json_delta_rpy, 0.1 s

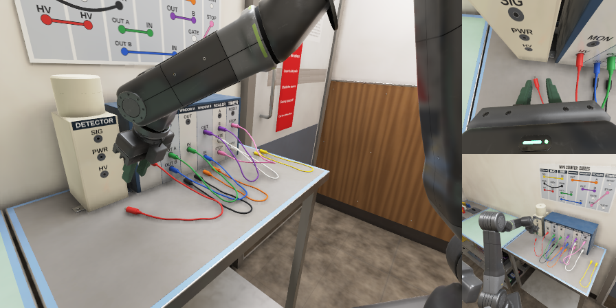R 571 -379 105, 38 -33 -87, -65 -76 1, 28. Base. Camera 450 134 345, -18 -92 -36, -98 18 3

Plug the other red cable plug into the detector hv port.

{"arm": {"position": {"x": 0.8, "y": 1.5, "z": -1.2}, "rotation": {"roll": 0.1, "pitch": -0.1, "yaw": 0.2}}}
